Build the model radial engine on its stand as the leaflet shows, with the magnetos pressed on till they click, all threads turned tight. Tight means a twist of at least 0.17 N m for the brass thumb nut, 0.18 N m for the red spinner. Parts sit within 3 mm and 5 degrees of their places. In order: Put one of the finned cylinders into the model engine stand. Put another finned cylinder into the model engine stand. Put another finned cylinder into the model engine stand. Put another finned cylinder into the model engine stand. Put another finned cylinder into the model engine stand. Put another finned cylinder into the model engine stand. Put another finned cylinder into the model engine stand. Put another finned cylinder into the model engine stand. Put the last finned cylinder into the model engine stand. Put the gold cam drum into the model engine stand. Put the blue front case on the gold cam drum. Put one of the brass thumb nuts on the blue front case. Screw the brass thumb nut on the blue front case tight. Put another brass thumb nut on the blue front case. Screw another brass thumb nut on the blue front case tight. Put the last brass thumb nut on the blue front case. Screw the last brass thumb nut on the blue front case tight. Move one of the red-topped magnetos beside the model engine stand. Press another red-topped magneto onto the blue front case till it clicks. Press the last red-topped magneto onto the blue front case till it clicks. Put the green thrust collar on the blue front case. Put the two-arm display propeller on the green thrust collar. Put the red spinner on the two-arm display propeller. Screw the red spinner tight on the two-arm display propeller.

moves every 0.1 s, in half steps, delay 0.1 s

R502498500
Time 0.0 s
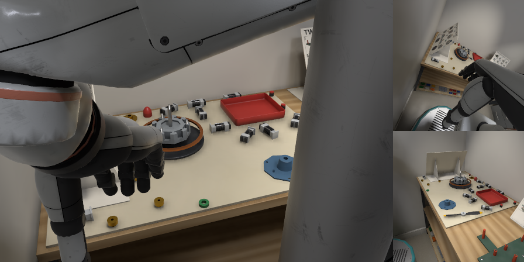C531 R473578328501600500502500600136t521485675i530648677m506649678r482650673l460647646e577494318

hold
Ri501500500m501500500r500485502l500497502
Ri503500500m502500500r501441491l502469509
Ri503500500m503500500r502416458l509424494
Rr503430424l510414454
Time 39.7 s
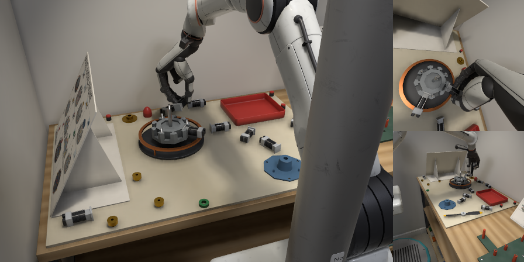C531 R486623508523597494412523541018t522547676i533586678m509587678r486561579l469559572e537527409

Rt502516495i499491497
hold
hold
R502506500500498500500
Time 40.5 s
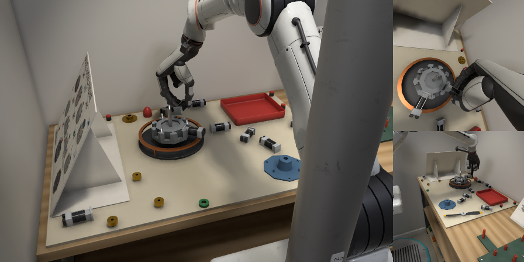C531 R486627509523597494411523540018t522547676i533586678m509587678r486561579l469559572e537529410

R500508496
R502502496t501516495
R500500494
R498498494
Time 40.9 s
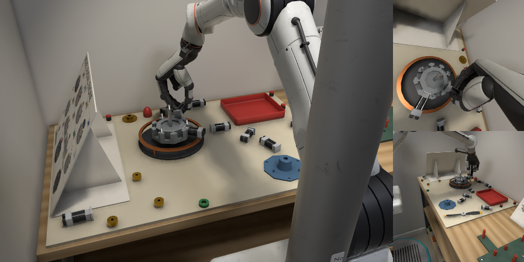C531 R485629509524597496411524540018t522547676i533586678m509587678r486561579l469559572e537529410

R496498498
R496498500
R494498500
R496498500502502502500
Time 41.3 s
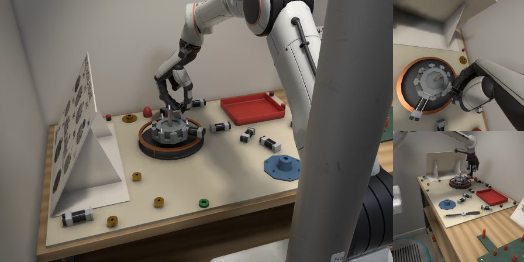C531 R484629508524597496411524540018t521546676i533586678m509587678r486561579l469559572e536529410

R498498500504504506500
R504498498506504510500
R508500496505504516500
R508500496505502518500t504517495i499493498
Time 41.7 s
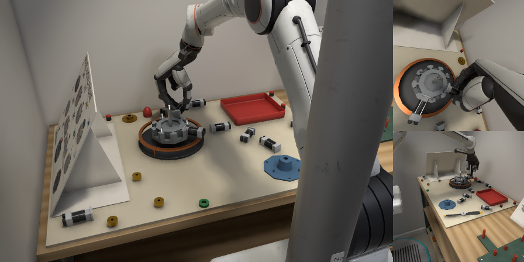C531 R484629509520598498411519542018t520546676i533585678m509587678r486561579l469559572e537527408

R508502496505502516500
R506502498504500508500
R504502498500496502500
R502502500500494502500
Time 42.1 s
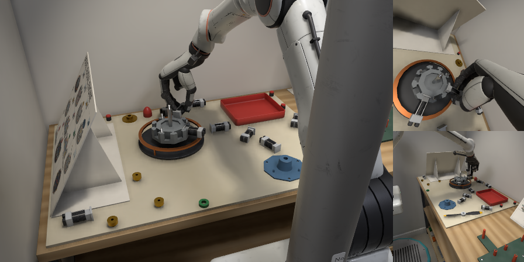C531 R485630508510600501410508543018t521546676i533585678m509587678r486561579l469559572e540524407

R504502500498494502500
R504502498498496500500
R502504500500498500500m500493497
R502502498502500502500
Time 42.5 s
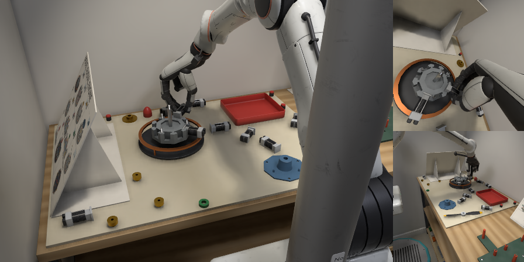C531 R485631509509600500408508539018t522546676i533585678m509586678r486561579l469559572e541526408

R504504498502502504500
R504506498502502506500t502516495
R504508498502504508500
hold
